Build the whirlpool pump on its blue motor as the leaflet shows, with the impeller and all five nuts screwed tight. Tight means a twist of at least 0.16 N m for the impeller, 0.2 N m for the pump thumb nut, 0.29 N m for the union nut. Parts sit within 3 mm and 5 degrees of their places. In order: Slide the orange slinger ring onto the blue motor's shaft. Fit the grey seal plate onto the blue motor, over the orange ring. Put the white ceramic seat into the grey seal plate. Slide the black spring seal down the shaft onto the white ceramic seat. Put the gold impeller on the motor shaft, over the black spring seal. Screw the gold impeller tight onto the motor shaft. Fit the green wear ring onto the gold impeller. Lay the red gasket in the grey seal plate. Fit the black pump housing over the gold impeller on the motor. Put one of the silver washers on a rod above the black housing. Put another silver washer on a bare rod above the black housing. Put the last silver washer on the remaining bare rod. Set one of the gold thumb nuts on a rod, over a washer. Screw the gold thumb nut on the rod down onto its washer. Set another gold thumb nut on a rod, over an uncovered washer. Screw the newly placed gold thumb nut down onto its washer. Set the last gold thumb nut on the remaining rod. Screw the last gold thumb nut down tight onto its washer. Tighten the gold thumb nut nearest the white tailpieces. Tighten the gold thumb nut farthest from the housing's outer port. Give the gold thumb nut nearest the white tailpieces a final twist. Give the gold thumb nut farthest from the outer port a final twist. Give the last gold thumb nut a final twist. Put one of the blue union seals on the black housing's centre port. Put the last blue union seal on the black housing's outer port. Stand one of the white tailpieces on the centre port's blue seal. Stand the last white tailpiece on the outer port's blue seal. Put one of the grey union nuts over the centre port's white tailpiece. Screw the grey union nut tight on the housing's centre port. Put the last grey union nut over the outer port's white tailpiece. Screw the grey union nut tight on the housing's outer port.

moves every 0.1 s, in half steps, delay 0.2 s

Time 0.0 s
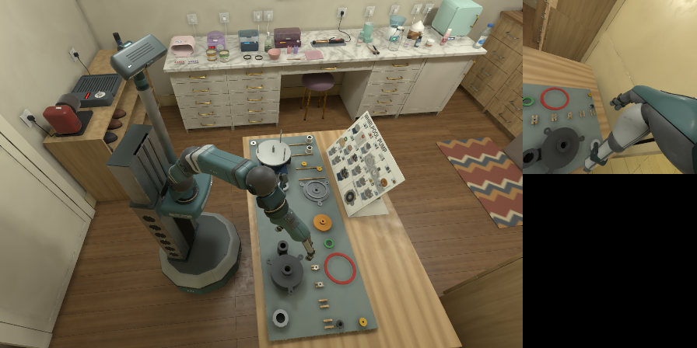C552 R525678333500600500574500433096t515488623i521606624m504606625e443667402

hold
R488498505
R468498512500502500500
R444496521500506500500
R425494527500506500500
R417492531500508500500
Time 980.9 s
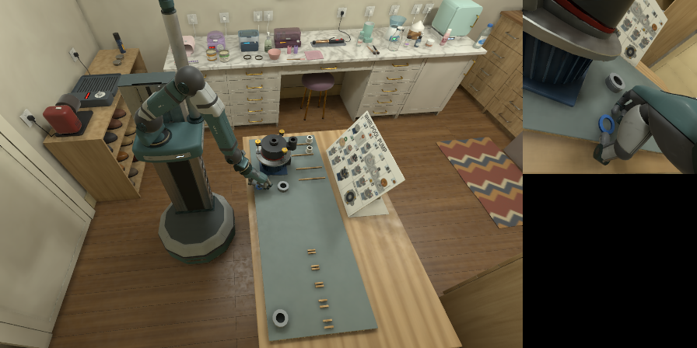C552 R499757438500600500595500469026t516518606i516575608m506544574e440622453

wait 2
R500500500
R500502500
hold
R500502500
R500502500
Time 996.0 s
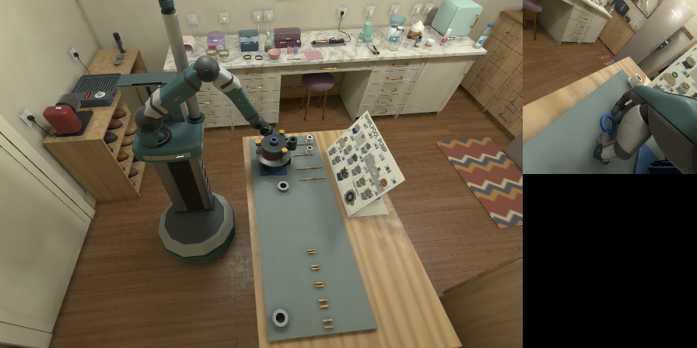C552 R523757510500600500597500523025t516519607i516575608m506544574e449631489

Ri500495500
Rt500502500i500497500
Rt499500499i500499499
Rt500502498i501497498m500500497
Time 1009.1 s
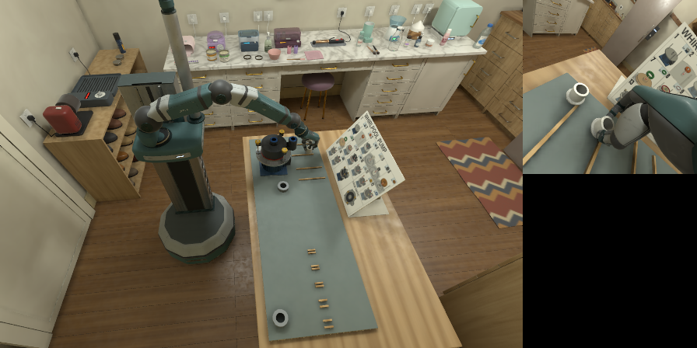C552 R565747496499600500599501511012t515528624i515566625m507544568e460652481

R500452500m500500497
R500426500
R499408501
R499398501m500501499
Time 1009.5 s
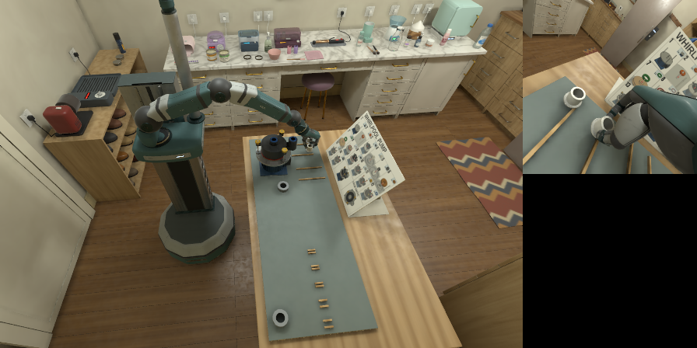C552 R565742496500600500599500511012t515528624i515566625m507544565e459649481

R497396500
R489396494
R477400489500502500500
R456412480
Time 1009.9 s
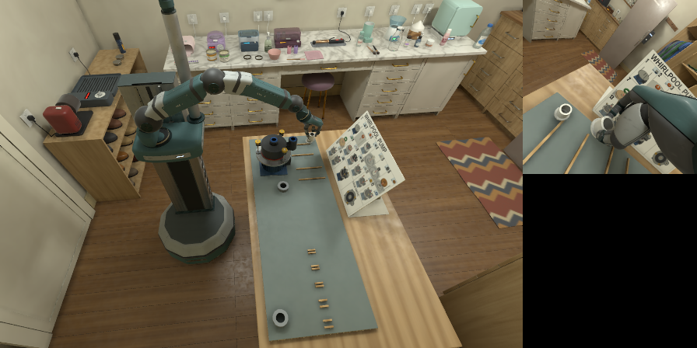C552 R565721496500600500599500511013t515528624i515566625m507545563e454638480

R437428471500504503500
R421446463500506503500
R412464458500506500500
R408476456500506500500
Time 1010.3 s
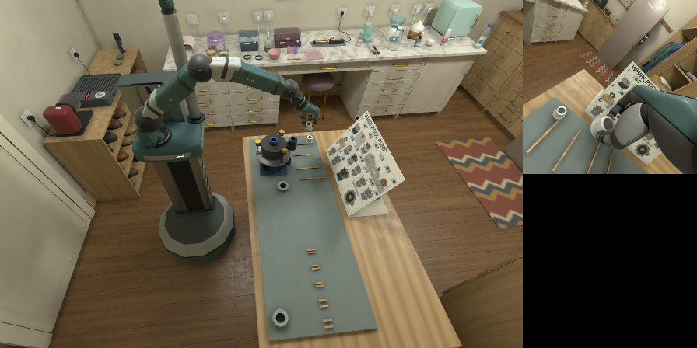C552 R556702492500600500600500509013t515528624i515566625m507545563e444623478

R406480458500506503500
R405484456500508503500
R406486455500508503500
R412494458500508503500
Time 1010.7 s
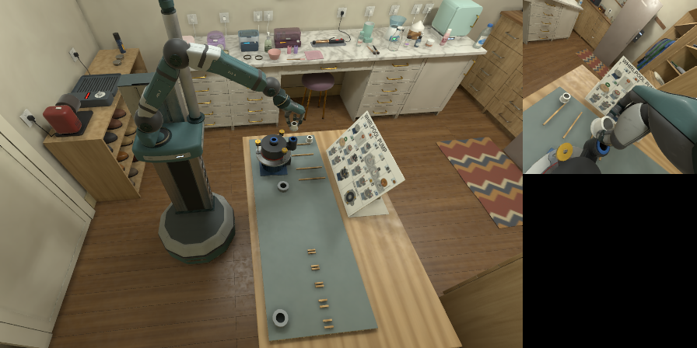C552 R539696484501600500600499505013t515528624i515566625m507545563e427608475

R424506463499506501500
R455520476499504501500
R485528489
R500522497
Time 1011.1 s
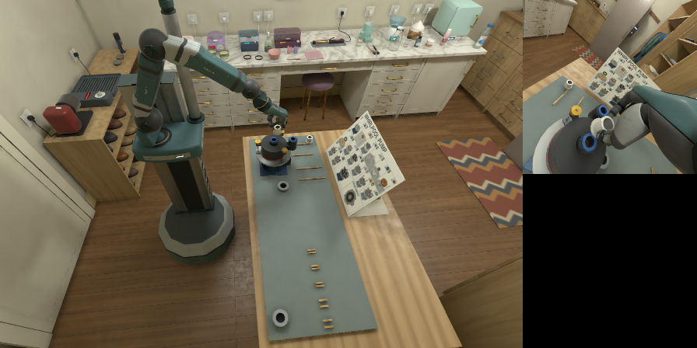C552 R520694475500600500600500499013t515528624i515566625m507545563e411600472

hold
hold
hold
hold
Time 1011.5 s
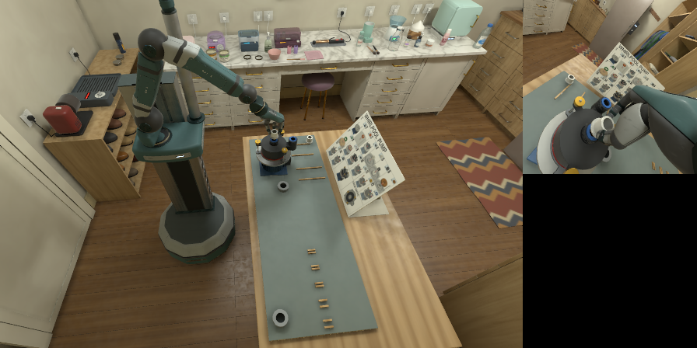C552 R516698473500600500600500498013t515528624i515566625m507545563e412600472

hold
hold
R500506500
R501512499
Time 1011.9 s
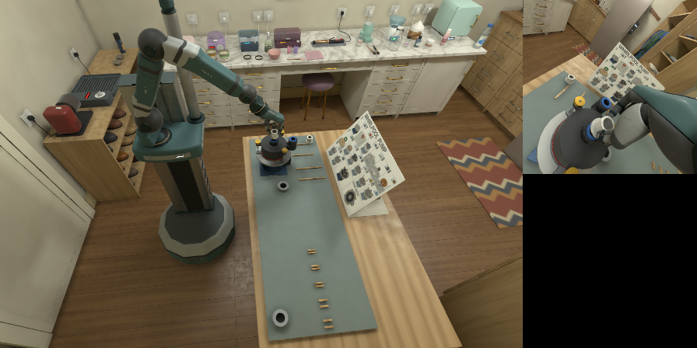C552 R516698473500600500600500498013t515528624i515566625m507545563e412600472

R500510500
hold
hold
Rt501520494
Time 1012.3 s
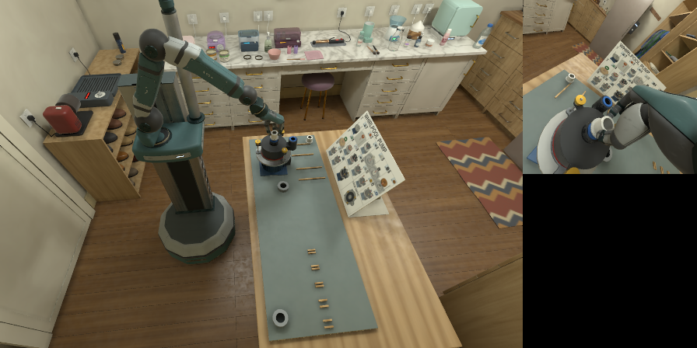C552 R516700473499600500600501498013t515528624i515566625m507545563e413600472

hold
R500504500
R500508500
R499510499
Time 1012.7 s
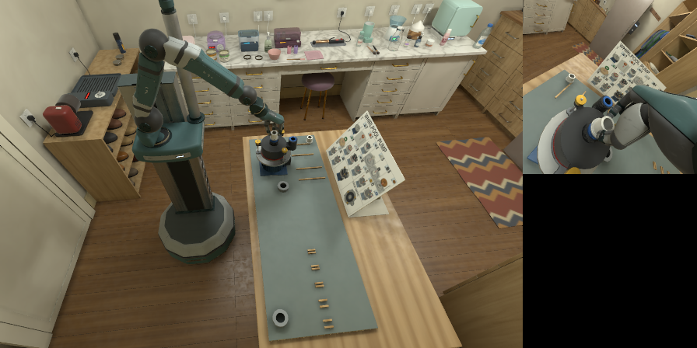C552 R516700473500600500600500498013t515528624i515566625m507545563e413600472

R499510499
R500512500
R500510500
hold
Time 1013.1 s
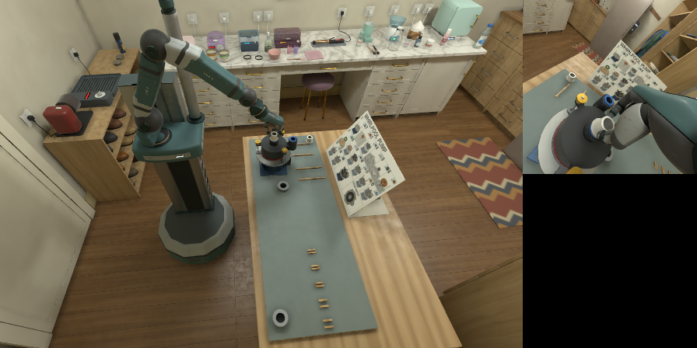C552 R516702473500600500600500498013t514528624i515566625m507545563e413600472

hold
R500502500
hold
hold
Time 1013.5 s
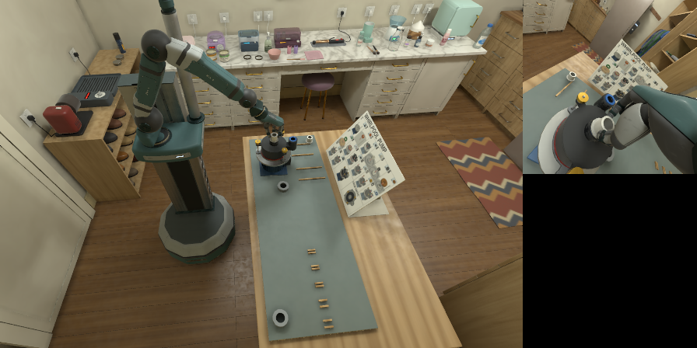C552 R516703473500600500600500498013t514528624i515566625m507545563e414601472

R500502500
hold
R499504501
R497504500
R499504499
hold
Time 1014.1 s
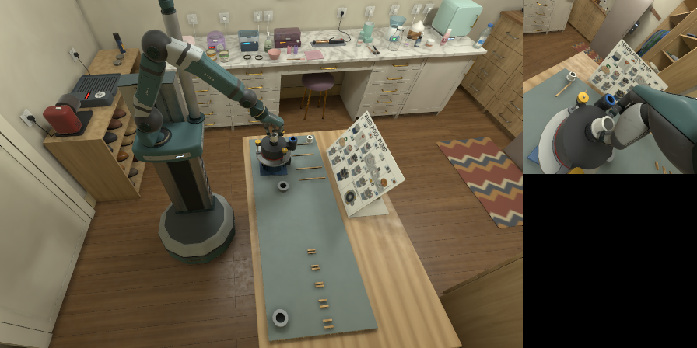C552 R516703473500600500600500498013t514528624i515566625m507545563e414601472

hold
R500500500
hold
hold
hold
R500500500
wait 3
Rt503519494i503482494
Rt501509498i501491498
Rt500499500i500501500
Rt500498500i500502500
Rt500496500i500504500
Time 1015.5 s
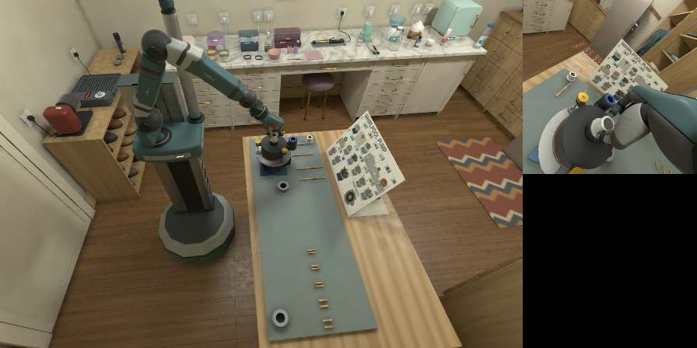C552 R516703473499600500600500498013t514528624i515566625m507545563e414601472

Rt500496500i500504500
hold
Rt500497500m500499505
Rt501498500i500501500m500499506
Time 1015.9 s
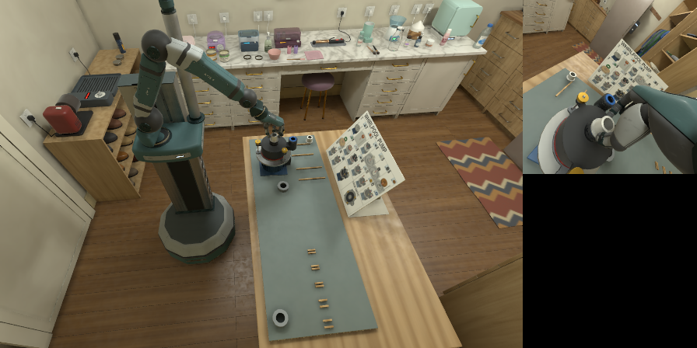C552 R516703473500600500600500498020t514523624i515571625m507545563e414601472

Rm500500506
Rm500500506
Rm500500505
hold
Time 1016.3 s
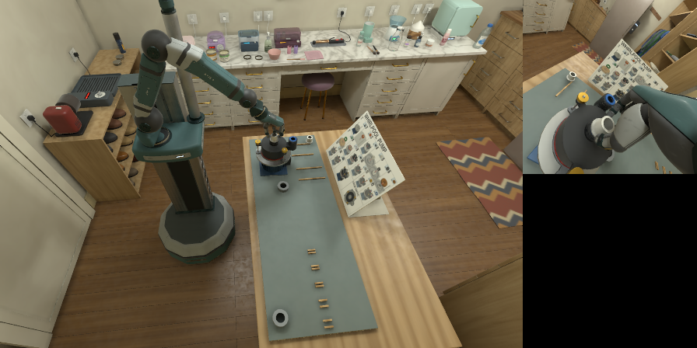C552 R516703473500600500600500498022t515521624i515572625m507544568e414601472

Rt500499500i500501500
R500486500m500500501
R500464500i500501500
R516460512500498500500
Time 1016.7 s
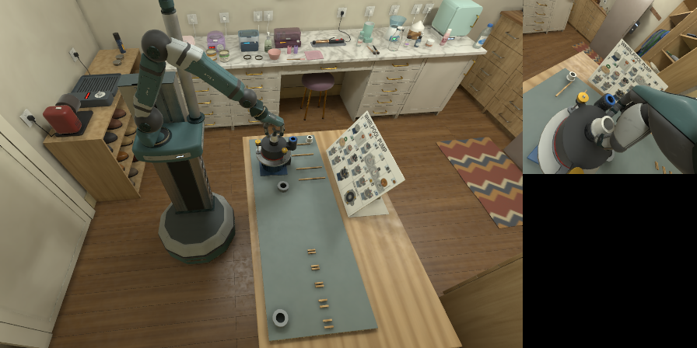C552 R516703473499600500600501498023t515521624i515573625m507544573e414601472

R543472534500494500500
R566494551500490500500
R577512560500488500500
R578520564500488500500
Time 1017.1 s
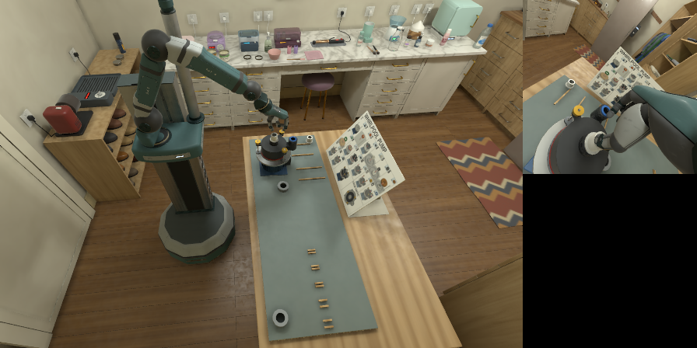C552 R522696478500600500600500501023t515520624i515574625m507544574e415601473

R578522564500490500500
R578524564501490499500
R580524566500490497500
R580526566500490497500
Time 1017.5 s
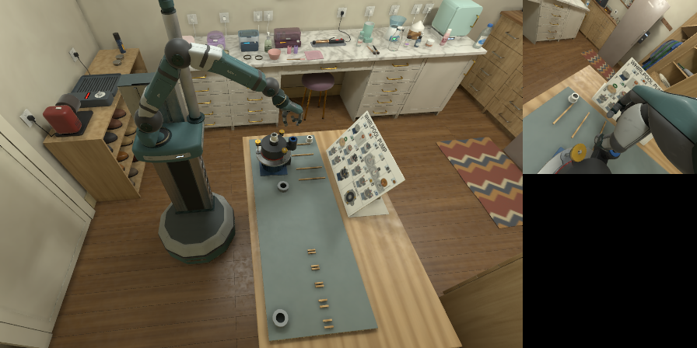C552 R540700491498600500600502509023t515520624i515574625m507544574e430610477

R578530564501492499500
R573542561501494499500
R566558553500494497500
R551574543500494497500
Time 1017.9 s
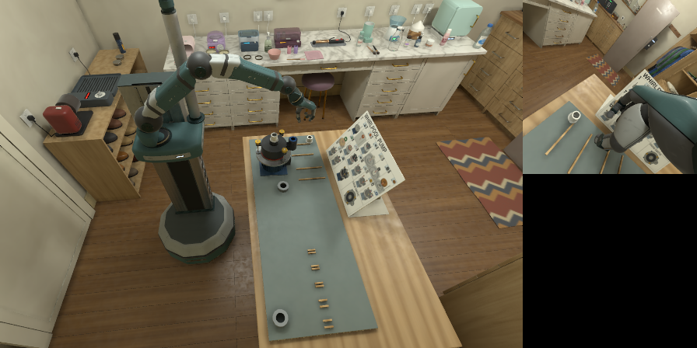C552 R555705503498600499599502515023t515520624i515574625m507544574e445624482

R537588529
R522596518
R509594508
R501578501
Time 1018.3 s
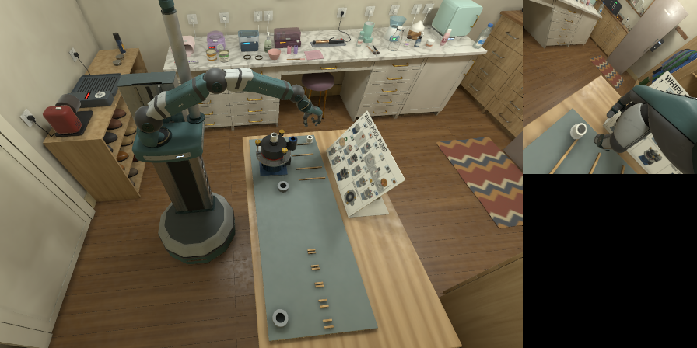C552 R567723512498600500598502519023t515520624i515574625m507544574e456643487

R497554500
R497530500
R500510500
hold
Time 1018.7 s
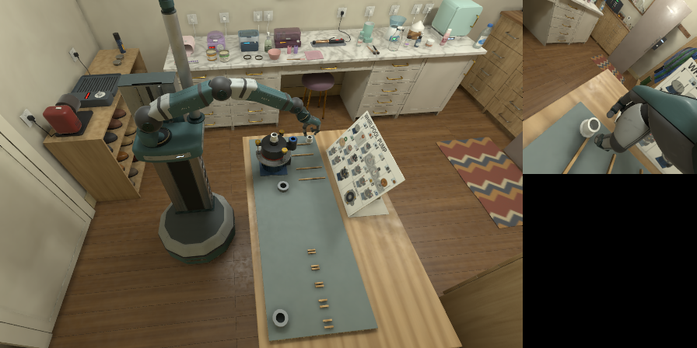C552 R567738513499600500598501519023t515520624i515574625m507544574e460652488

hold
hold
R500512508500498500500
R502526517
R502532514500498500500
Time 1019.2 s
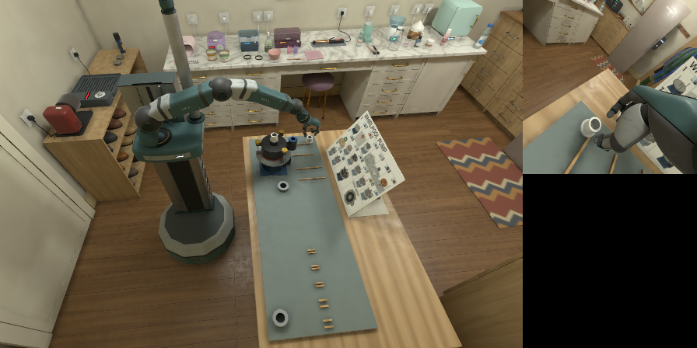C552 R568739513499600500598501519023t515520624i515574625m507544574e460653488

R501530507
R499524501
R500518500
hold
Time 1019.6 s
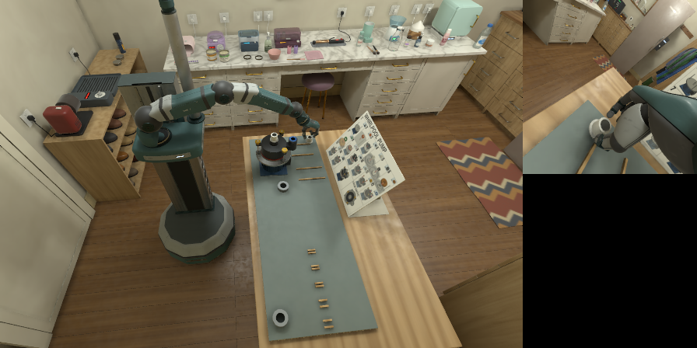C552 R568746516499600500598501521023t515520624i515574625m507544574e461658490

hold
hold
hold
Rt500504500i500495500
hold
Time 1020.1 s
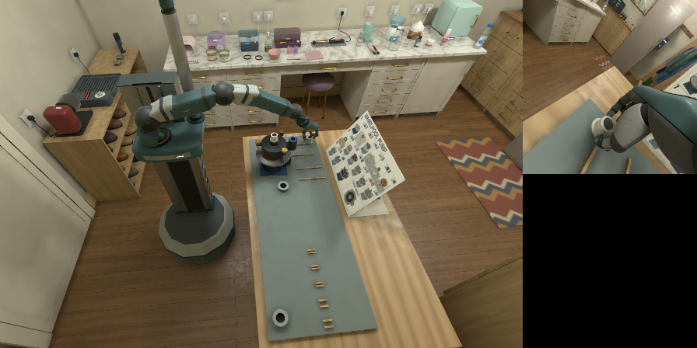C552 R568747516499600500598501520023t515520624i515574625m507544574e461659490

Rt500504500i500495500
Rt500503500i500495500
Rt500503500i500495500
Rt500503500i500495500
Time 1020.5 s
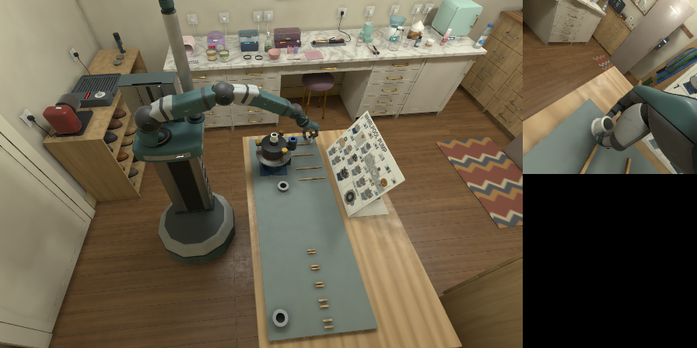C552 R568747516499600500598501520017t515524624i515569625m507544574e461659490

Ri500496499
Rt501510498i502489497m500500498
Rt502518495i503482494m500500497
Rt502521494i503481494m500500497
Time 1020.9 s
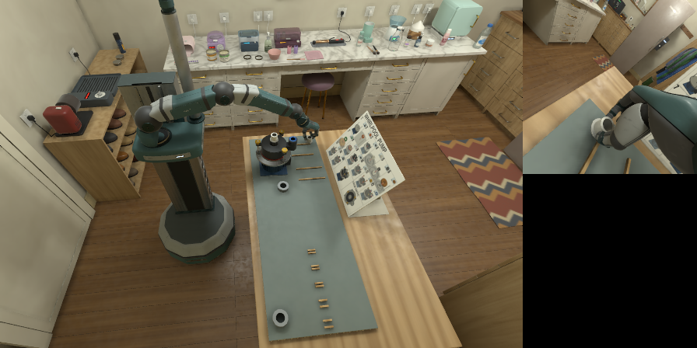C552 R568747516499600500598501520015t515525624i515566626m507544574e461659490

Rt502521494i503480493m500500497
Rm500500497
Rm500500497
Rm500500497
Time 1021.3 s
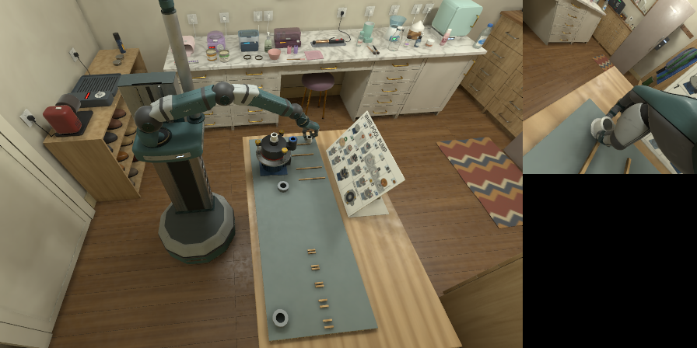C552 R568747516499600500598501520013t515527624i516565625m507544570e461659490

hold
R500488500m500500497
R500468500
R499442499m500500497
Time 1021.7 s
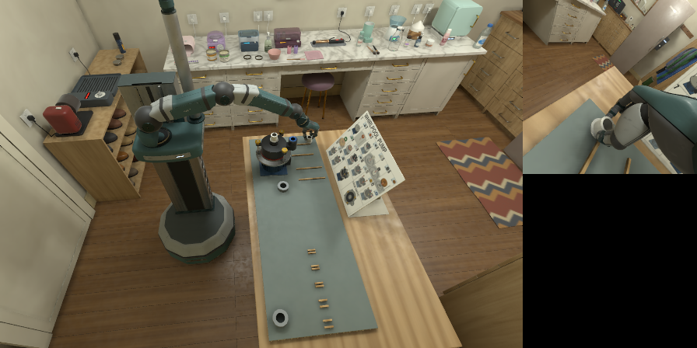C552 R568747516499600500598501520013t515527624i516565625m507544567e461659490

R499418499
R491408490
R479410473500504500500m500501499
R469418456500506500500
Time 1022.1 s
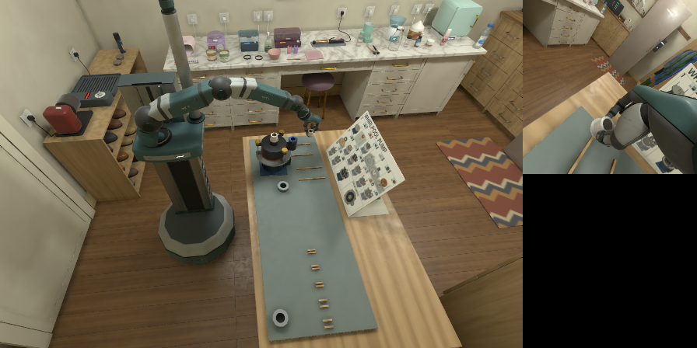C552 R568733515500600500598500520013t515527624i516565625m507544563e459652489

R461426444500508500500
R454434436500508503500
R452440431500510503500
R450444429499510501500
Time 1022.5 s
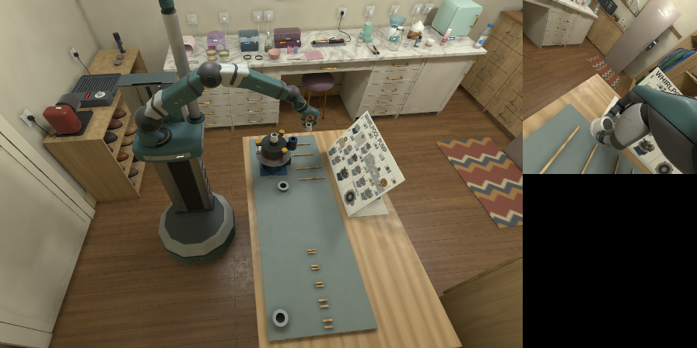C552 R561716505500600500599500516013t515527624i516565625m507545563e452635485

R450446429499510501500
R449446428499510501500
R449446428500512503500
R452454428500512503500t504521494
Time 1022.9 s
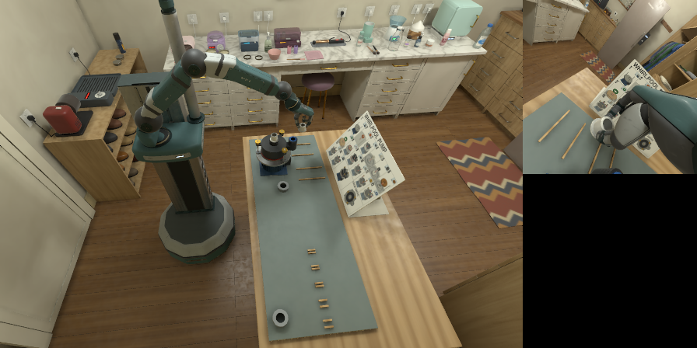C552 R550704490500600500600500508013t515527624i516565625m507545563e441620478

R456468432499512501500
R467488451500508500500
R484514476
R498522491
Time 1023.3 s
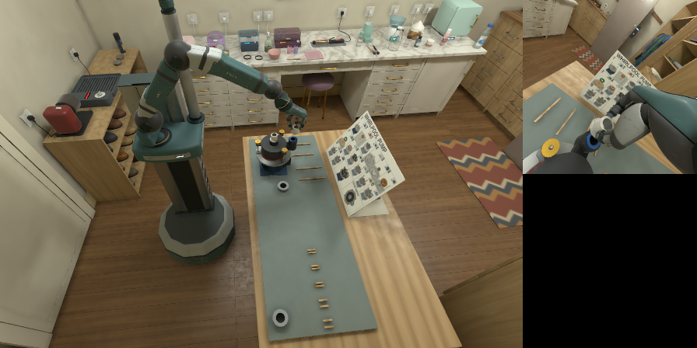C552 R540695476500600500600500500013t516527624i516565625m507545563e430610473

hold
hold
hold
R500500500
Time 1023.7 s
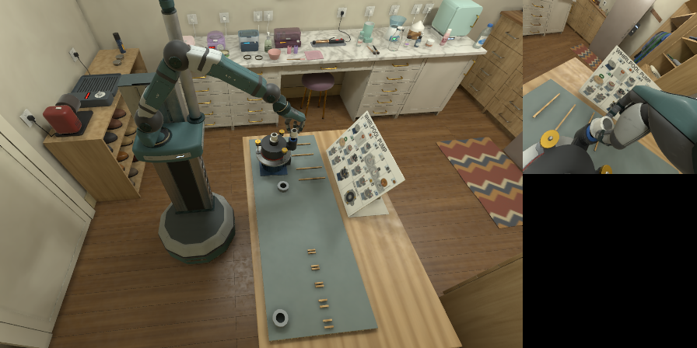C552 R539698474500600500600500499013t516527624i516565625m507545563e429609472

hold
hold
hold
R497504497500500500500
R498510494
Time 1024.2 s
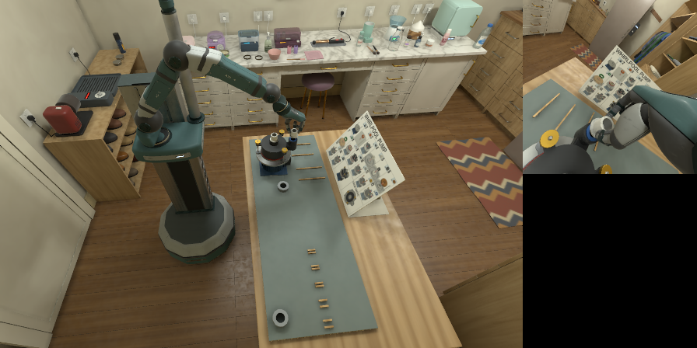C552 R539698474500600500600500499013t516527624i516565625m507545563e429609472

hold
hold
hold
R500502500
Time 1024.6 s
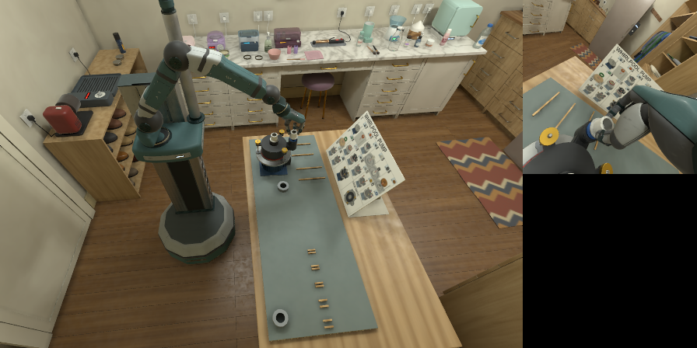C552 R539699474500600500600500499013t517527624i516565625m507545563e430610472

R499508499
R499510499
R500512500
R500512500
R500514500
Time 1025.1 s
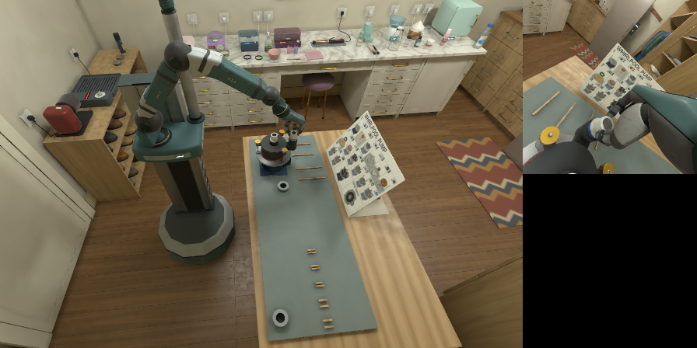C552 R539701474500600500600500499013t517527624i516565625m507545563e430610472

R501500499t501520494
R500498497
hold
hold
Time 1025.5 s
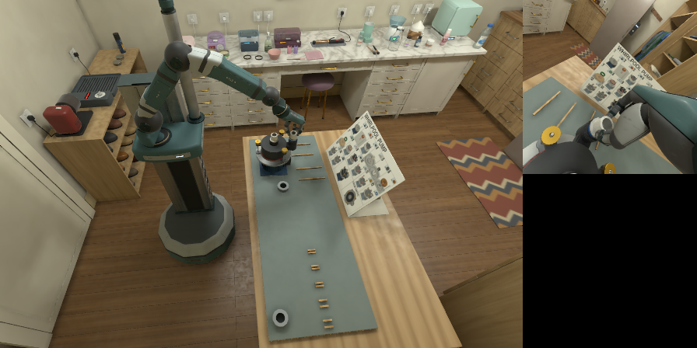C552 R539701474500600500600500499013t517527624i516565625m507545563e431610472

hold
hold
hold
Rt501521494i502481494
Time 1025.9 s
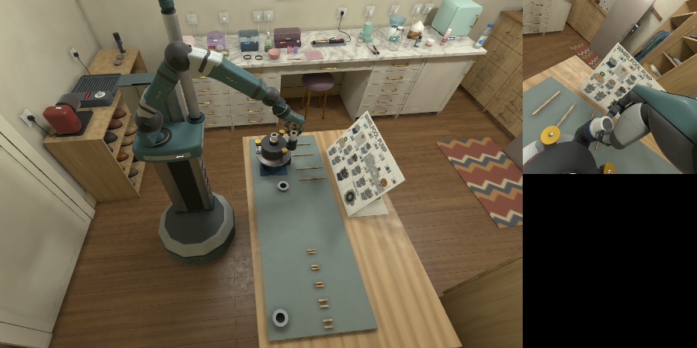C552 R539701474500600500600500499013t517527624i516565625m507545563e430610472

R500502500
R500504500
hold
R499502499
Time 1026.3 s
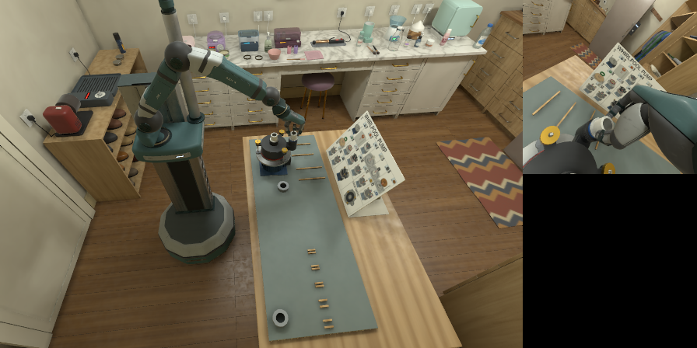C552 R539702474500600500600500499013t516527624i516565625m507545563e430610472

R499504499
hold
R500502500
R500502500
